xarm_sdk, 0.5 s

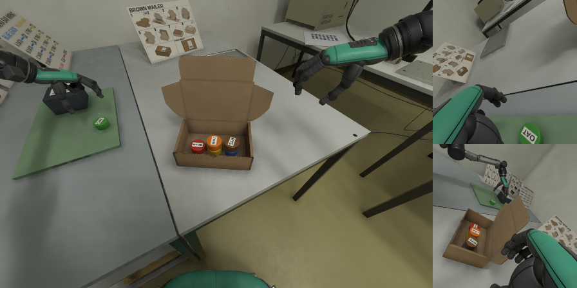R 547 -236 953, 7 23 -97, 32 91 24, 50, tips 15 14 124, 21 79 125, 4 80 125, -13 80 122, -27 82 109. L 671 452 846, 7 -5 -100, -82 56 -8, 88, tips 15 4 125, 24 -98 125, 6 -98 125, -10 -40 66, -21 -39 60. Base. Head 0 34. Camera 201 0 1173, 65 0 -76, 0 -100 0
right.set_servo_cartesian([547.0, -235.6, 953.4, 165.9, -0.8, 160.7])
right.set_gripper_position(445)
right.move_thumb(15.2, 14.3, 124.4)
right.move_index(20.6, 79.2, 125.1)
right.move_middle(4.2, 79.8, 124.8)
right.move_ring(-12.8, 79.7, 121.6)
right.move_little(-27.2, 81.8, 109.0)
left.set_servo_cartesian([670.8, 451.9, 846.4, -175.3, -0.3, -124.2])
left.set_gripper_position(776)
left.move_thumb(15.0, 4.3, 124.6)
left.move_index(23.6, -98.1, 125.5)
left.move_middle(6.1, -98.5, 125.5)
left.move_ring(-9.9, -40.2, 65.9)
left.move_little(-21.0, -39.0, 59.9)
base.move(0.0, 0.0, 0.0)
head.move(-0.1, 34.4)

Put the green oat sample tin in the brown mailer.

right.set_gripper_position(444)
right.move_thumb(14.8, 14.9, 124.3)
right.move_index(20.5, 79.2, 124.7)
right.move_middle(4.3, 79.9, 124.8)
right.move_ring(-12.9, 80.3, 121.1)
right.move_little(-27.2, 82.0, 108.7)
left.set_servo_cartesian([670.6, 450.7, 764.1, -175.2, -0.3, -124.1])
left.set_gripper_position(439)
left.move_thumb(15.2, -15.1, 124.8)
left.move_index(23.5, -75.3, 125.5)
left.move_middle(6.0, -76.0, 125.5)
left.move_ring(-10.2, -40.2, 66.4)
left.move_little(-20.7, -39.0, 60.1)
